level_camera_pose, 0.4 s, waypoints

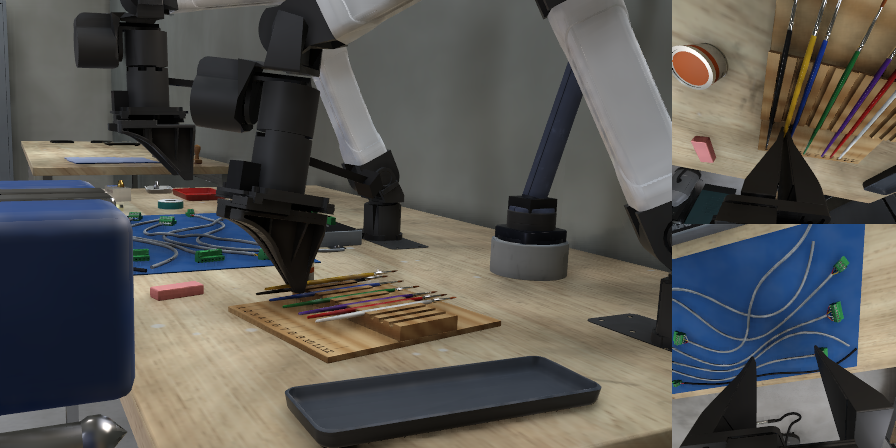R -222 81 1025, 2 100 2, 42 1 -91, 75. L -34 169 712, -13 98 -12, 58 -2 -81, 2. Camera 197, 0 15 99, 100 -3 0
R444520506502600502542501409075 L492542428487598488558498419002

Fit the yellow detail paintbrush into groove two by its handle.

L491544428486598488558498418000
